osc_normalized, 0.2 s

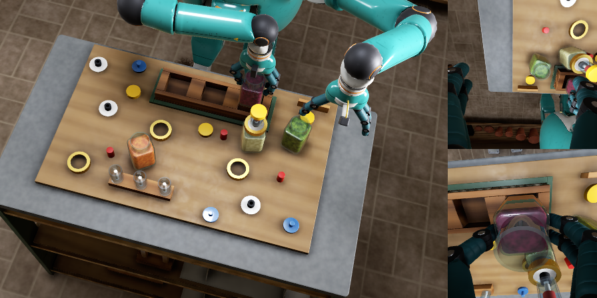R 373 125 147, -1 1 -100, 2 100 1, 56, tips 0 -37 145, 12 36 147, -12 36 147. L 509 335 299, 0 0 -100, 0 -100 0, 126, tips 0 75 145, 12 -74 147, -12 -74 147. Base. Camera 1229 186 1479, -44 -6 -90, -25 97 6

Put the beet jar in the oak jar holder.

[0.009, 0.002, -0.023, 0.000, 0.000, 0.000, 0.35, 0.000, 0.000, 0.000, 0.000, 0.000, 0.000, 0.000, 0.000, 0.000, 0.000, 0.000, 0.000, 0.000, 0.000, 0.000, -1.00, 0.000, 0.000, 0.000, 0.000, 0.000, 0.000, 0.000, 0.000, 0.000, 0.000, 0.000, 0.000]
